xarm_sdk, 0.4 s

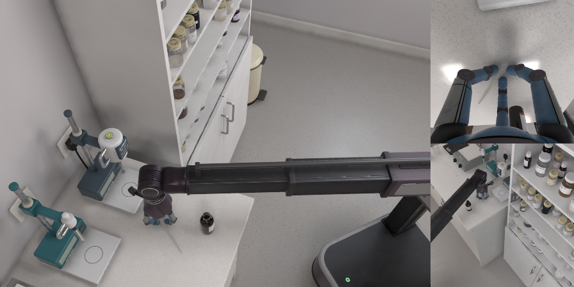R 904 -367 925, 0 0 -100, -99 -15 0, 16, tips 0 -16 146, 13 9 145, -13 9 145. Camera 966 213 2139, -23 -52 -82, -91 42 -1
arm.set_servo_cartesian([903.9, -366.8, 924.7, 179.7, 0.1, -81.5])
arm.set_gripper_position(97)
arm.move_thumb(0.0, -16.4, 146.1)
arm.move_index(13.5, 8.9, 145.3)
arm.move_middle(-13.1, 8.8, 145.4)

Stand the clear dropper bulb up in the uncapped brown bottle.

arm.set_servo_cartesian([903.8, -366.7, 930.2, 179.7, 0.1, -81.5])
arm.set_gripper_position(6)
arm.move_thumb(0.0, -12.9, 144.7)
arm.move_index(11.5, 7.1, 144.5)
arm.move_middle(-11.3, 5.9, 145.1)
